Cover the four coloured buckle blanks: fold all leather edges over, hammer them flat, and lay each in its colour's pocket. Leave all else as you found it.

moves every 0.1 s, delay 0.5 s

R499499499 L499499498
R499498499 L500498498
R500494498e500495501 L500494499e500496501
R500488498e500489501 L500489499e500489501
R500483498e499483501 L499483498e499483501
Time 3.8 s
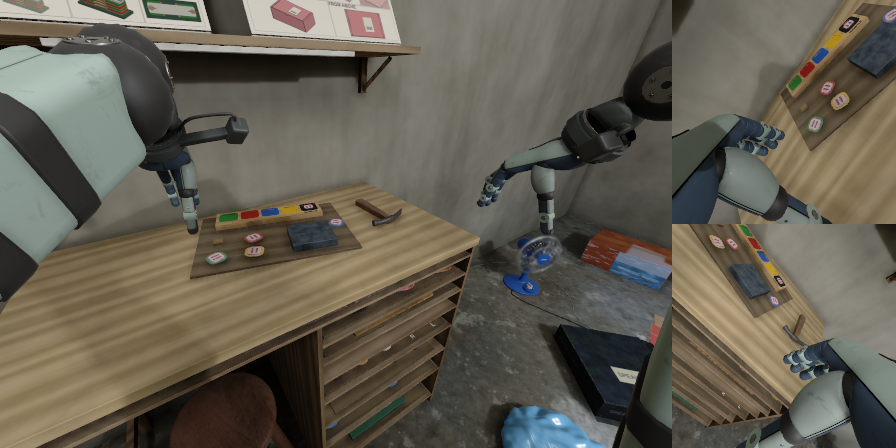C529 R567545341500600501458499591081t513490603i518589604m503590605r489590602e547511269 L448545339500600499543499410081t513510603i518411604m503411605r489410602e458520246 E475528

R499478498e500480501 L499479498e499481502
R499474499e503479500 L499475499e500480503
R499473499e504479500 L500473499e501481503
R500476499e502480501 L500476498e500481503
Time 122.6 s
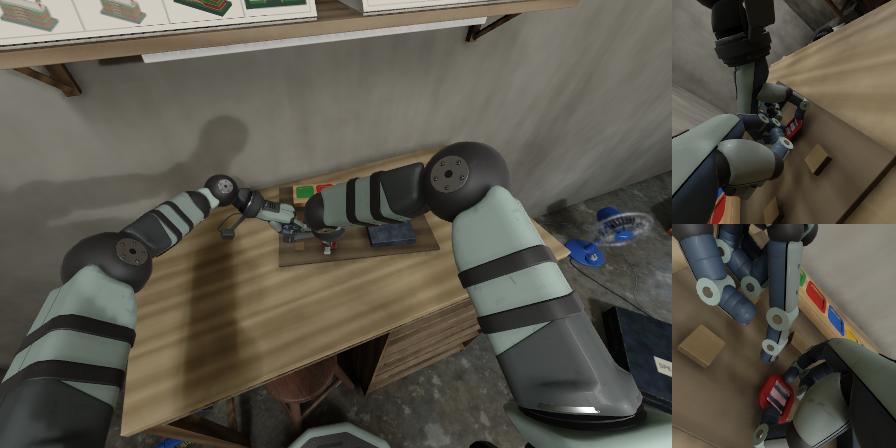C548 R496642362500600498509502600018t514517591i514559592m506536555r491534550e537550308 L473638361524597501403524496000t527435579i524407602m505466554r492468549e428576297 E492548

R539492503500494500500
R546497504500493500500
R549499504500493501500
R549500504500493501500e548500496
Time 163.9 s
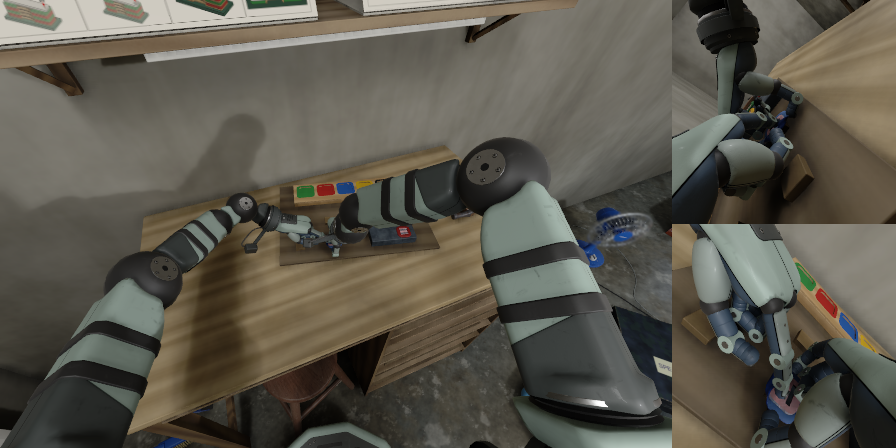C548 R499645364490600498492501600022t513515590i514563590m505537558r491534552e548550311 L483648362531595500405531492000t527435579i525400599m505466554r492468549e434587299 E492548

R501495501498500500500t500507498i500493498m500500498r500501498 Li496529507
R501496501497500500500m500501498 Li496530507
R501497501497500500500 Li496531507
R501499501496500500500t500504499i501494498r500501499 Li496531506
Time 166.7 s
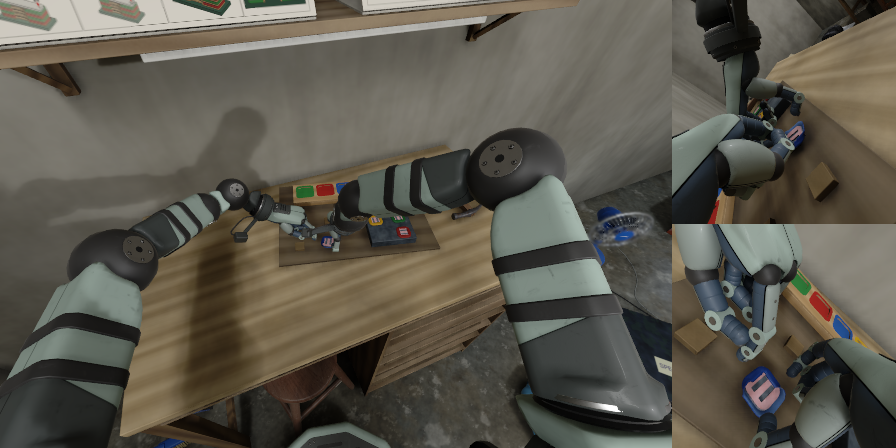C548 R499639363491599494492506600027t513512591i513566591m505536563r492534555e549546308 L476639360526596499404526491000t527435580i522422606m505466554r492468549e428575297 E492548

hold
hold
hold
L502500498
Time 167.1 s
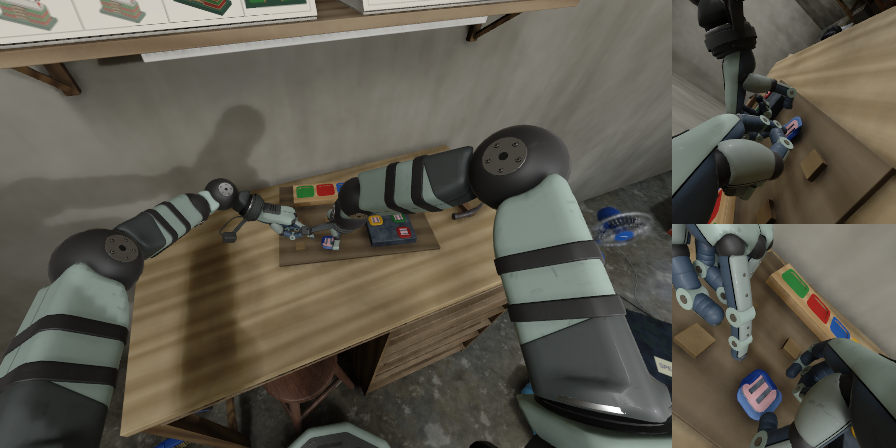C548 R499638363491599493492506600026t513512591i513566591m505536563r492534555e549546308 L473639360526597498404526491000t527435579i524409602m505466554r492468549e426574297 E492548

hold
hold
hold
R500500499502502500500t500497500i500504500 L508505499500501500500
R499501499503504500500t500494503i500507503 L516511501500502500500
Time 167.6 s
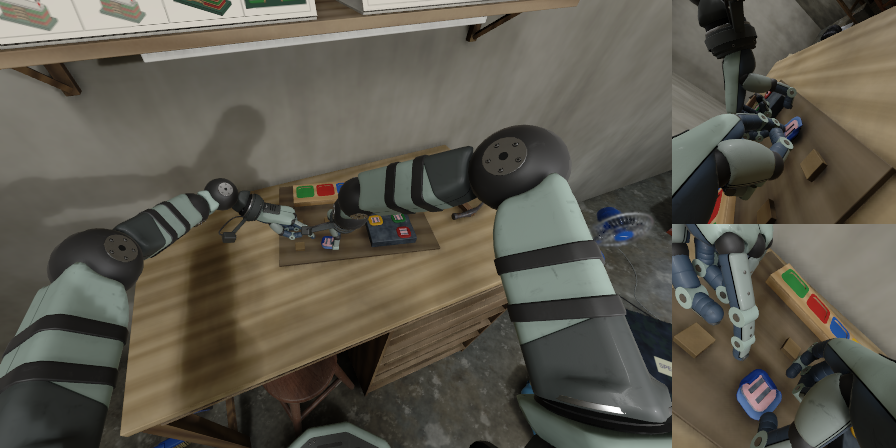C548 R499638363491599494492506600026t513512591i513566591m505536563r492534555e549546308 L473639360526597498404526491000t527435579i524408602m505466554r492468549e426574297 E492548

R498502498504504500500 L521515501500503500500
R498502498504504500500 L520515501500503500500
R498501498504505500500 L515514500
R498501499505505500500 L508512499500501500500
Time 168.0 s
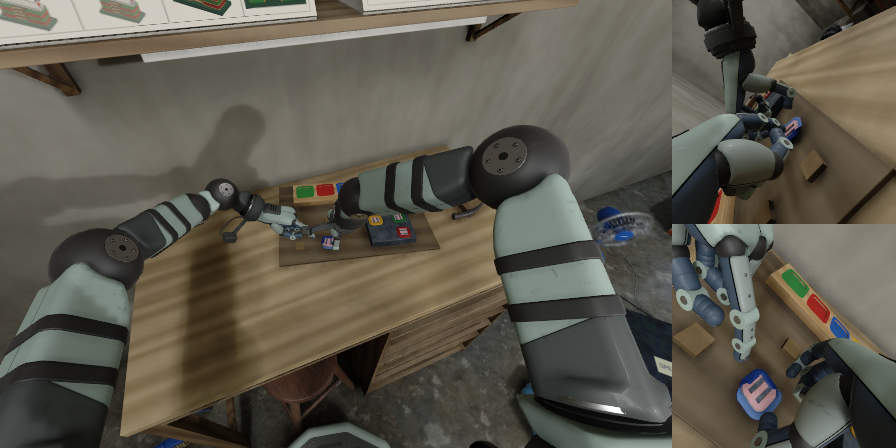C548 R499639363491599495493505600027t513512591i513566591m505536563r492534555e549546308 L475640360526597498404526492000t527435579i524408602m505466554r492468549e427575297 E492548

R498502499505505500500 L502511497
R498502499504505500500 L501512496
R499502500504505500500 L501512497i499505503
R499502500504505500500 L503512497500500502500i499508504
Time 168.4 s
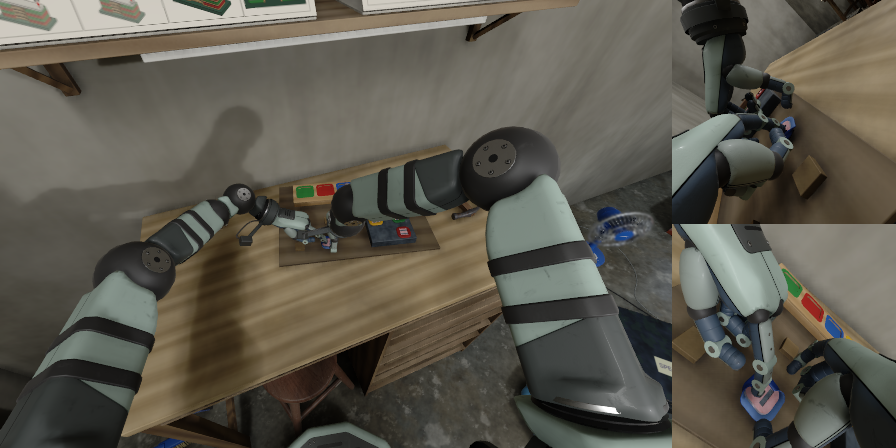C548 R498639363490600502501498600035t513507594i513573594m505536563r492534555e546546308 L482646361526596497404526495000t527435579i525407601m505466554r492468549e434584298 E492548

R499502500504505500500 L503513497i498511506
R499502500504505500500 L503513497
L503513497i498517508
Li498521509
